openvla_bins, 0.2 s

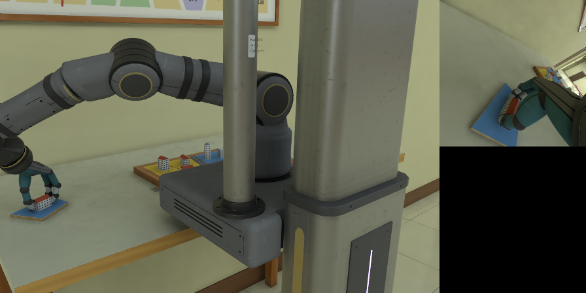R -406 125 889, 1 96 28, 42 -25 87, 34, tips 13 15 104, 18 62 105, 3 61 105. Base. Camera 378, 0 -96 -27

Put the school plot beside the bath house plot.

128 126 128 128 128 128 60 128 131 128 128 127 128 128 129 128 128 128 128
